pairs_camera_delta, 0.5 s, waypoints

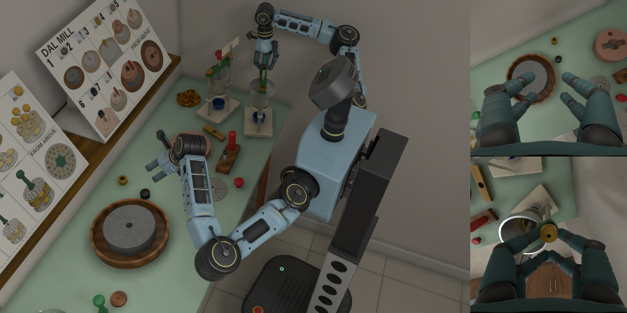R 125 -356 1869, 8 73 68, 63 -56 53, 20, tips 19 -17 130, 19 18 131, -19 5 126, -19 -5 126. L -223 39 1428, -48 30 82, 71 -42 57, 39, tips 18 27 131, 19 -28 131, -19 -27 131, -19 27 131. Base. Camera 1386, 4 -68 -73

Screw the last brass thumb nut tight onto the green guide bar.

R: position x=-22 y=+1 z=-3 rotation rx=-4.0 ry=+53.8 rz=+57.9 grip=-15 thumb thumb_x=-1 thumb_y=+31 thumb_z=-18 index index_x=+0 index_y=-47 index_z=-36 middle middle_x=+0 middle_y=-32 middle_z=-26 ring ring_x=+0 ring_y=+32 ring_z=-26 | L: position x=+0 y=+0 z=+0 rotation rx=-0.1 ry=+0.0 rz=+0.0 grip=+1 thumb thumb_x=+0 thumb_y=+0 thumb_z=+0 index index_x=+0 index_y=+0 index_z=+0 middle middle_x=+0 middle_y=+0 middle_z=+0 ring ring_x=+0 ring_y=+0 ring_z=+0 | base forward=+0 left=+0 turn_left=+0.0
